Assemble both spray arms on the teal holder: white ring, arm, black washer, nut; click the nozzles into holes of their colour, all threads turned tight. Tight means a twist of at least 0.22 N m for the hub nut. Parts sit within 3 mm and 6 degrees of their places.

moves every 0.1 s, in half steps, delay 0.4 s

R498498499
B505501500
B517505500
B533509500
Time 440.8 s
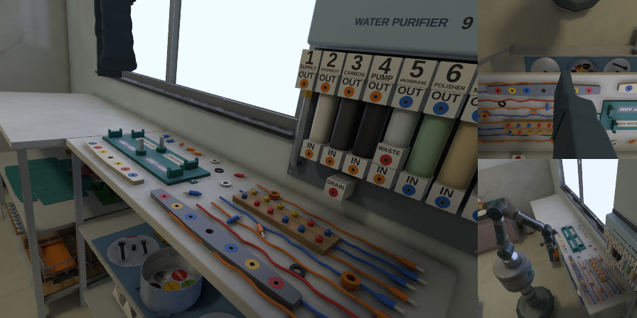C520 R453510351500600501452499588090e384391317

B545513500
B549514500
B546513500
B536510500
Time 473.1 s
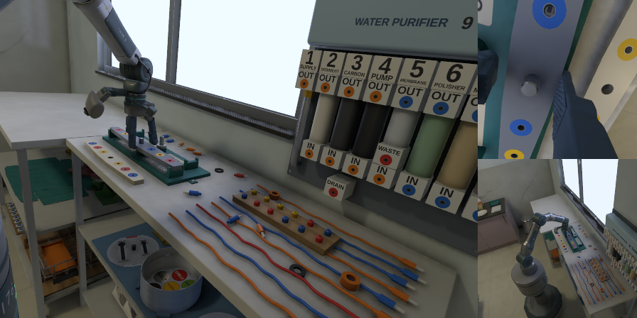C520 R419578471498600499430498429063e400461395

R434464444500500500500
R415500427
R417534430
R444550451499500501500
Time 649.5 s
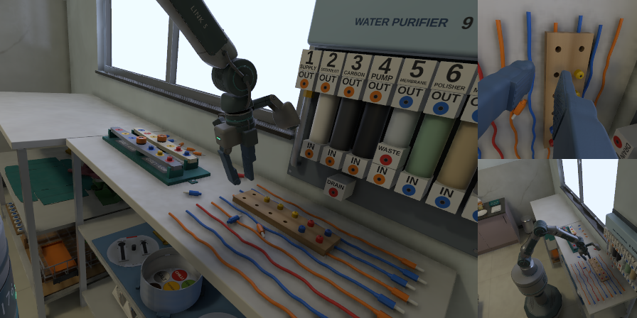C520 R520567406526595517582469548027e437453356

R567532453498506499500
R536524474
R512510489
hold
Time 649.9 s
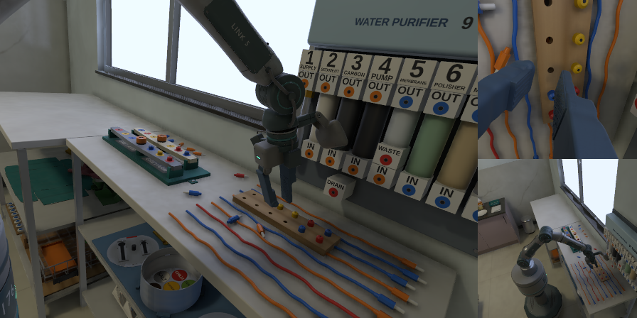C520 R542572391526596515586471542027e451463351

hold
R497498501
hold
R497498501
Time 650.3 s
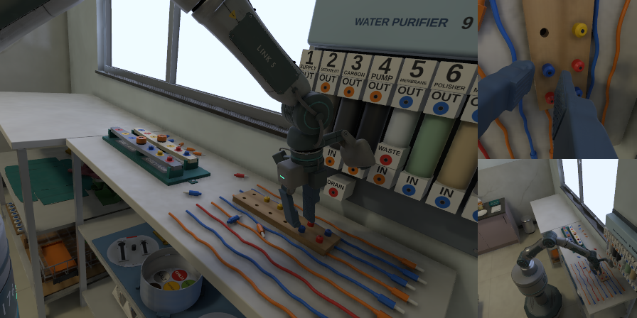C520 R549577386526596513586471541027e455466350

R497498503
hold
hold
hold
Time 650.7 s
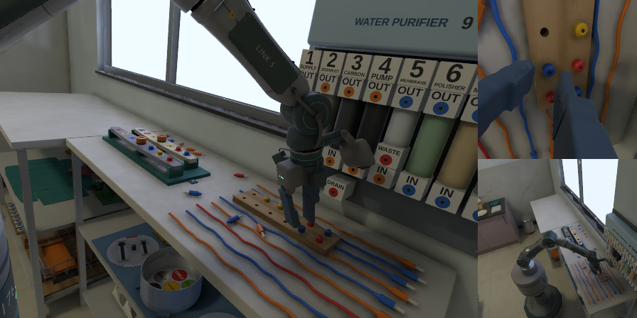C520 R549577386526596513586471541027e455466350

R501504504500500500492
R503510505
R503516505
R499518502
R498524499
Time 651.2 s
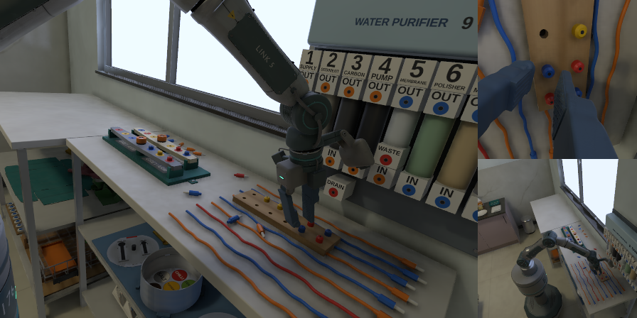C520 R549577386526596513586471541027e455466350

R498526499
R498518499
R498506499501500498489
hold
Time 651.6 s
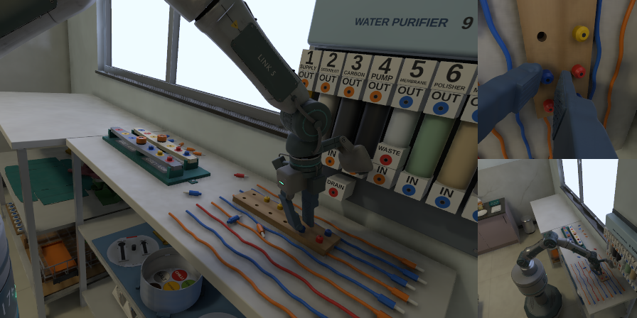C520 R550581387526596513586471541019e457469351

hold
hold
hold
hold
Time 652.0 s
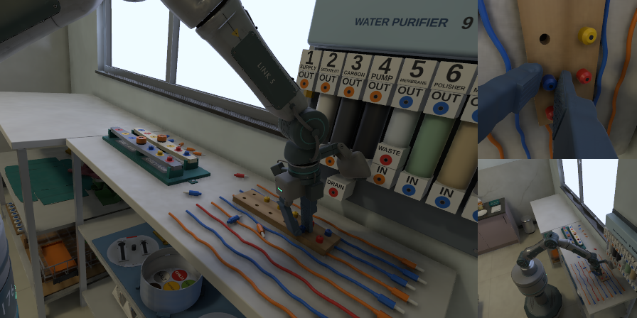C520 R550584387527595513586470541018e457470352

R498496501
R498480501
R495460503
R477444514
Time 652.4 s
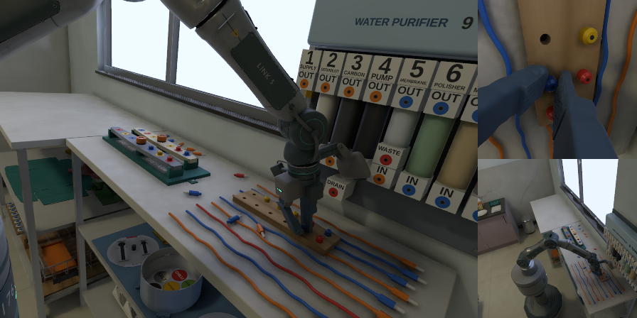C520 R550584387527595513586470541013e457470352

R458440529500498500500
R430444552500496500500
R410452567500496500500
R398462577501494498500
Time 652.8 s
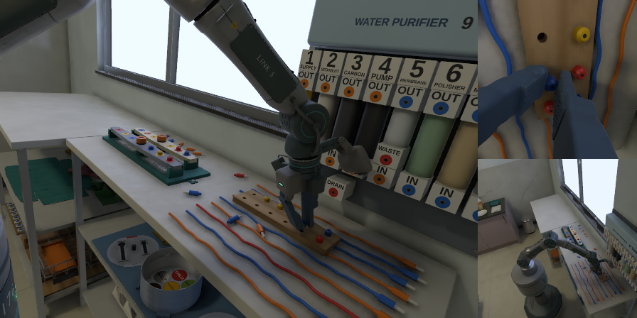C520 R549578388527595514586470541013e454466351

R397468578501492498500
R397474578502492501500
R398476577502492501500
R396480577502492501500
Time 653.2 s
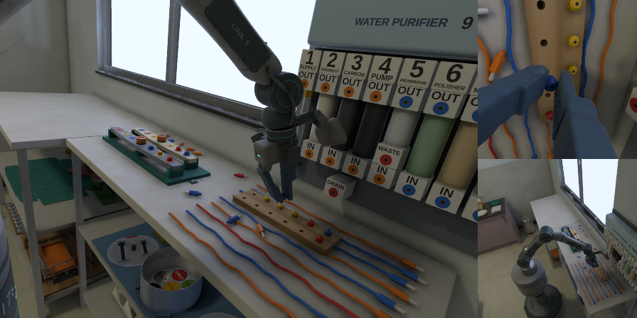C520 R534569398527595514585469543013e445459354

R395482576501492498500
R395484577501492498500
R394486578503490499500
R395488578503490499500
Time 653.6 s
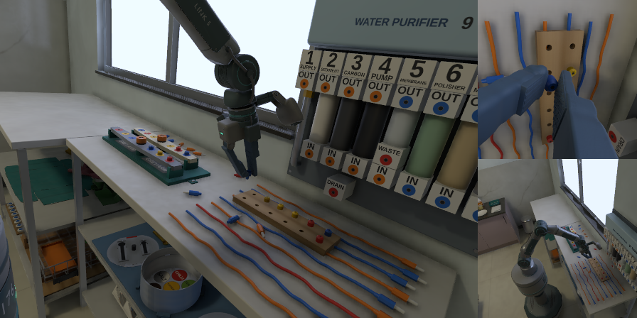C520 R513564415528595516582468547013e432451358

R396490575502490501500
R398490577503490499500
R396492577503490499500
R394494577503492499500
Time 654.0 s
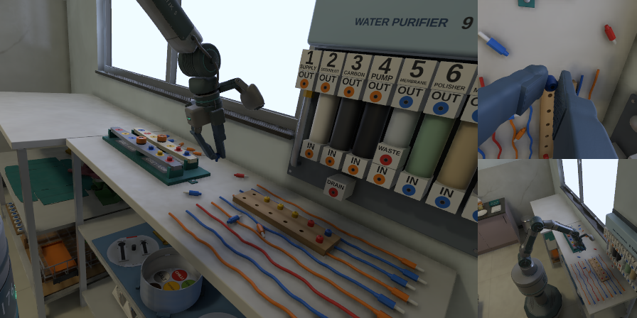C520 R491561431529594518578466552013e420446363

R394496577501492498500
R395498577501490498500
R396500577502490501500
R397500576502492501500
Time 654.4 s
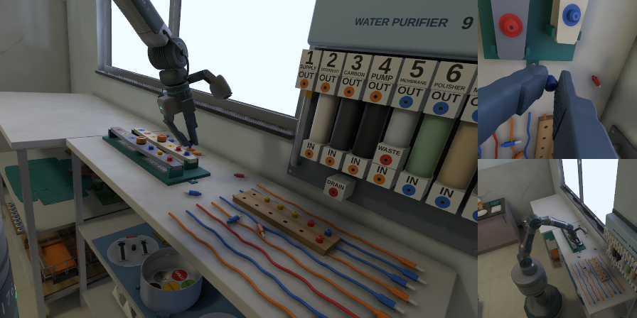C520 R469560447529593521574465557013e410445367

R397502575503492499500
R396508576503492499500
R396512575503492499500
R398520574503494499500
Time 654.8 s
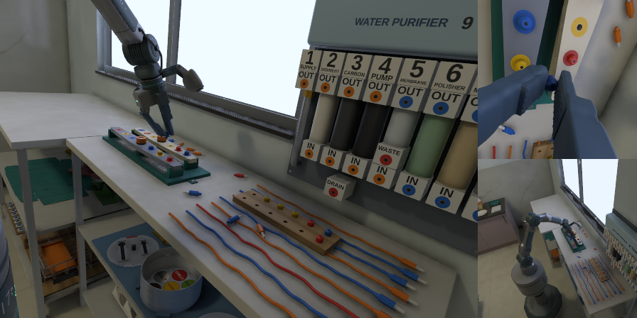C520 R445560466528593523570464562013e400447376

R404526570503494499500
R427534551
R454536530
R481524511502498501500
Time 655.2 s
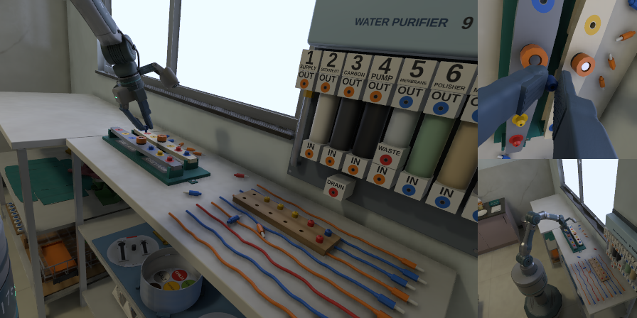C520 R423563482528592525566462565013e392452386

hold
hold
hold
hold
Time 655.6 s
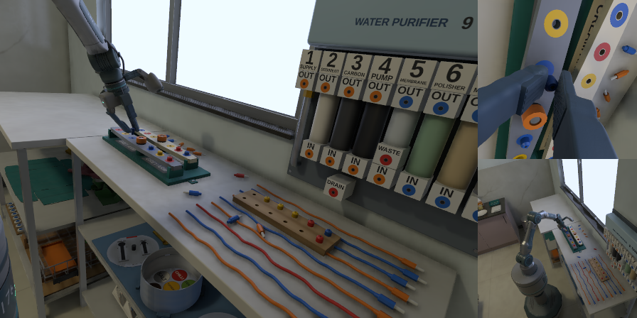C520 R413570490528592526565462566013e388457393

hold
hold
R501496496
hold
R501496496
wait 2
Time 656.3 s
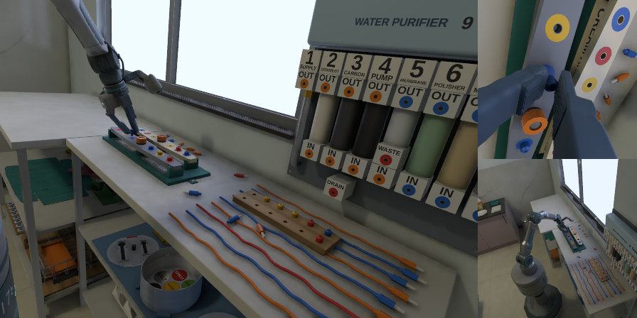C520 R413570490528592526565462566013e388458394

R499502497
R499506497501500503500
R499512497
R501514498
R498518499
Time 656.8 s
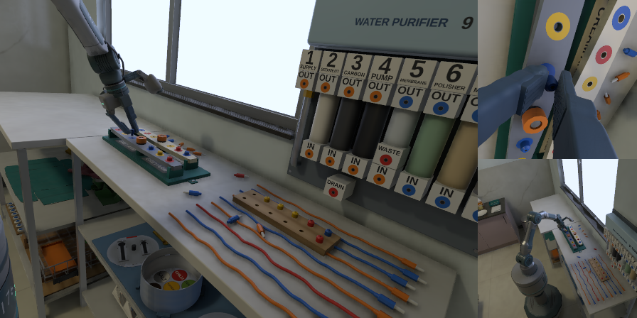C520 R413570489528592526565462566013e388457393

R498522496
R498528496
R498532496
R498532496
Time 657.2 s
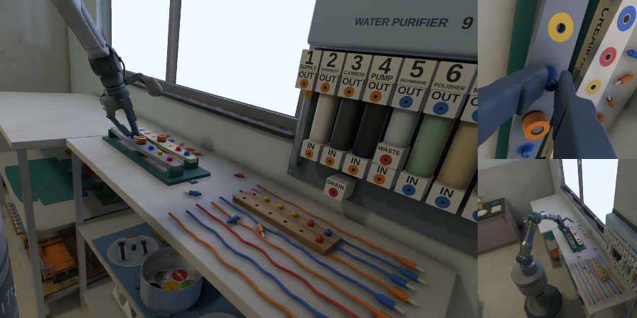C520 R413573490527593527565462566013e389459395

R498522496
R498508496
R499496497
R499492497
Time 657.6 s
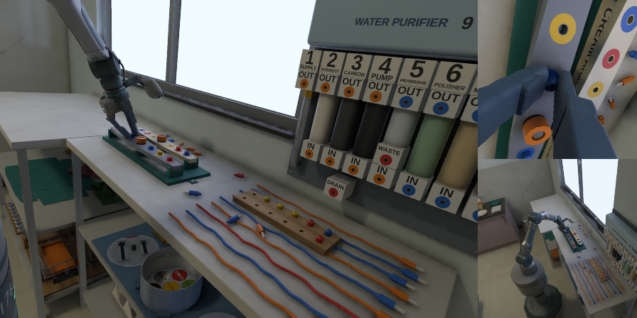C520 R413575490527593527565462566012e389460396

hold
R498492496
hold
R498492496501500498510
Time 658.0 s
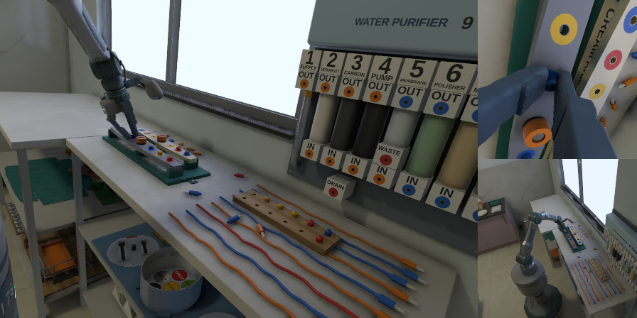C520 R413575490526593526565463566013e389460396

R498492496501500498506
hold
hold
hold
hold
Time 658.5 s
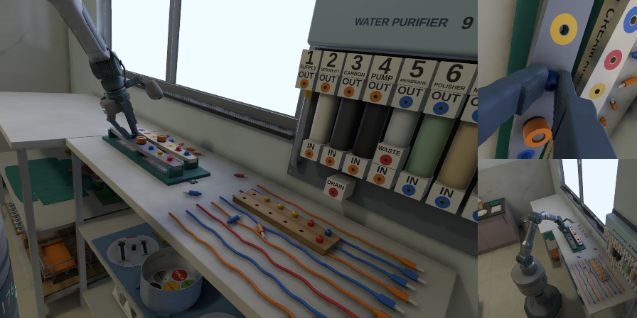C520 R413575490526593527565463566013e389459395

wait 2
R498498499
R499484497
R503468495
R524456482500504500500
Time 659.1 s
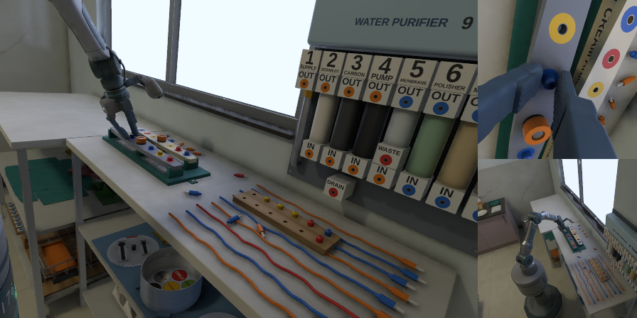C520 R413574489527593527565462566019e389459395

R550460466499508502508
R582468446499512502500
R603476433499516502500
R613484427499518502500
